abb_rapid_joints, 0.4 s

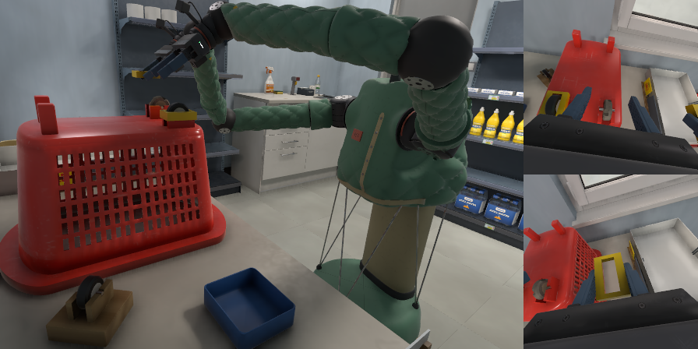R joints 78 28 -44 99 -136 91 36, 927 -110 362, 78 17 -60, 21 -98 0, 45. L joints 117 32 -96 98 65 -79 -106, 907 81 381, 77 8 -63, 10 -99 0, 67. Torso joints 455. Base. Camera 1005 909 411, -40 -86 -33, -91 40 7
T_ROB_R: MoveAbsJ [78.1,27.6,-43.9,98.9,-135.8,91.4,36.4], vmax, fine, tool0;
T_ROB_R: g_MoveTo 45.4;
T_ROB_L: MoveAbsJ [116.8,32.4,-95.7,97.8,64.6,-79.4,-106.3], vmax, fine, tool0;
T_ROB_L: g_MoveTo 66.6;
Set_torso [454.8];
Set_base [0.0,0.0,0.0];

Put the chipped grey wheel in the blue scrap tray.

T_ROB_R: MoveAbsJ [78.1,27.5,-43.9,98.8,-135.9,91.4,36.4], vmax, fine, tool0;
T_ROB_R: g_MoveTo 35.6;
T_ROB_L: MoveAbsJ [116.8,30.7,-97.0,99.6,61.9,-84.2,-98.4], vmax, fine, tool0;
Set_base [-0.1,0.0,0.0];
